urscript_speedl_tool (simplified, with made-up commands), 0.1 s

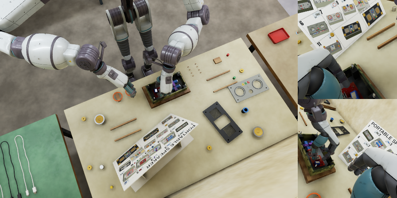R -151 992 394, 0 100 1, 86 0 -51, 119, tips 21 -14 152, 30 130 154, 6 130 155. L 41 1125 423, -28 95 11, -24 -18 95, 13, tips 21 -34 153, 23 -82 155, 9 -54 93. Base. Camera 1185, -1 95 31, 100 1 0

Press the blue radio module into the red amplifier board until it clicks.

right: speedl(in_tool([0.000, 0.000, 0.000, 0.00, 0.00, 0.00]), a=5)
right: rq_move(0)
right: set_thumb([0.000, 0.000, 0.000])
right: set_index([0.000, 0.000, 0.000])
right: set_middle([0.000, 0.000, 0.000])
left: speedl(in_tool([-0.002, 0.004, 0.008, 0.00, 0.00, 0.00]), a=5)
left: rq_move(226)
left: set_thumb([0.000, 0.000, 0.000])
left: set_index([0.000, 0.000, 0.000])
left: set_middle([0.000, 0.000, 0.000])
set_base([0.000, 0.000, 0.00])
